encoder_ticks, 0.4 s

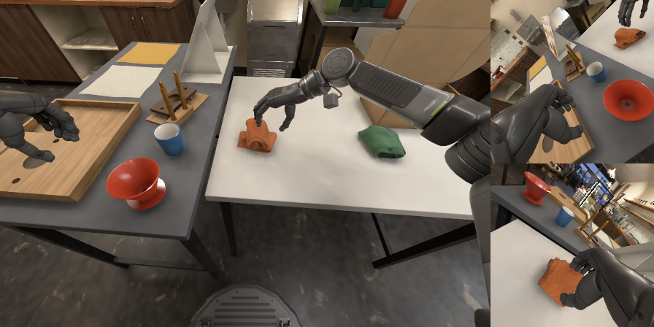R joints 97 34 -87 73 124 -58 -52, 594 -77 51, 4 18 -98, 16 97 19, 55, tips 15 12 124, 21 82 125, 4 82 125, -12 82 122, -27 85 109. L joints 82 90 -44 124 92 -81 24, 399 361 163, 0 0 -100, -98 21 0, 39, tips 15 -20 124, 21 -74 125, 4 -73 126, -13 -74 122, -27 -76 109. Torso joints 196. Base. Head 0 43. Camera 147 1 423, 62 0 -78, 0 -100 0
3156,2435,1055,2874,3460,1390,1455,55,15,12,124,21,82,125,4,82,125,-12,82,122,-27,85,109,2986,3066,1546,3459,3093,1130,2324,39,15,-20,124,21,-74,125,4,-73,126,-13,-74,122,-27,-76,109,196,0,0,2048,2049,2538

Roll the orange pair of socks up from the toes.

3112,2476,1098,2885,3498,1402,1401,56,15,11,124,21,82,126,4,82,125,-12,82,122,-27,85,109,2985,3066,1546,3458,3093,1130,2323,38,15,-20,124,21,-73,125,4,-74,125,-12,-74,121,-27,-76,109,196,0,0,2048,2049,2538
